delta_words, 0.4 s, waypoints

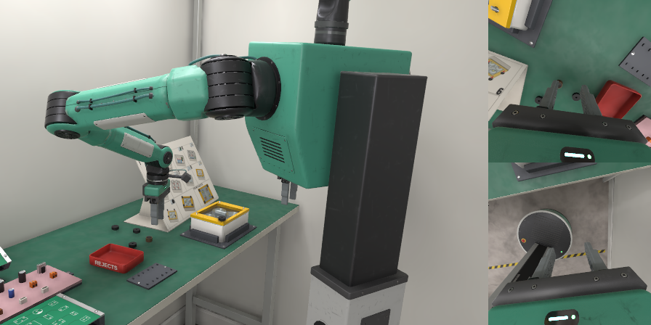R 174 455 1362, 0 100 0, 49 0 87, 56. L -248 539 1334, 1 100 0, -16 0 -99, 42. Base. Camera 635, 1 24 97, 100 -6 0

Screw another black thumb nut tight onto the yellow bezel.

R right 0 tipaway 0 L left 76 down 49 near 20 ccw 24 B500500500
